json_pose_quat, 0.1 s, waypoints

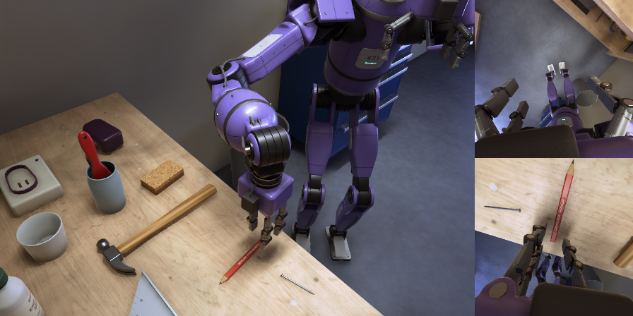R 665 -335 61, 0 0 -100, -60 -80 0, 40. L 413 -11 369, 0 0 -100, 0 -100 0, 128. Camera 1200 -358 739, -75 -5 -66, -7 100 0
{"right": {"position": [0.665, -0.335, 0.061], "rotation": [0.000, -0.950, 0.313, 0.002], "gripper": 0.040}, "left": {"position": [0.413, -0.011, 0.369], "rotation": [0.000, 1.000, 0.001, 0.000], "gripper": 0.128}}

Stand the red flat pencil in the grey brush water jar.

{"right": {"position": [0.665, -0.335, 0.046], "rotation": [0.005, -0.950, 0.312, -0.004]}}
